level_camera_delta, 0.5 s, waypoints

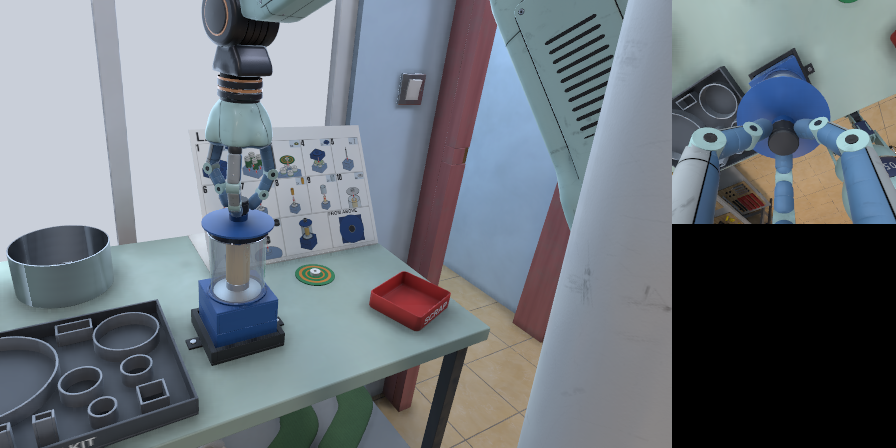R -118 260 625, 0 100 0, 88 0 -47, 25, tips 0 -21 146, 17 10 147, -18 11 147. Camera 503, 4 41 91, 99 -10 0

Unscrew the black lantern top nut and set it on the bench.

R500500500499375500483t500513495i485491492m517491492
